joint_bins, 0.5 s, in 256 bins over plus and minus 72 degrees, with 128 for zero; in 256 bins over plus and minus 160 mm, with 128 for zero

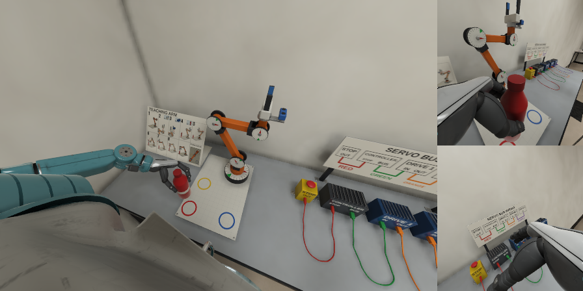R joints -41 15 34 141 53 -40 48, 323 -333 322, 61 62 -49, 73 -68 4, 96, tips 15 -12 123, 21 106 124, 4 106 125. L joints -51 65 22 112 125 -39 -26, 271 325 230, -15 -69 -71, -98 21 1, 46, tips 15 -16 124, 21 -76 125, 4 -77 125. Torso joints 495. Base. Head 32 44. Camera 91 43 735, 61 38 -70, 53 -85 0

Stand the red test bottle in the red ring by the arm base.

128 128 128 128 128 128 128 255 128 128 128 128 128 128 128 128 128 176 115 81 88 128 110 99 83 128 128 128 128 128 128 128 128 128 128 128 128 128 128 128
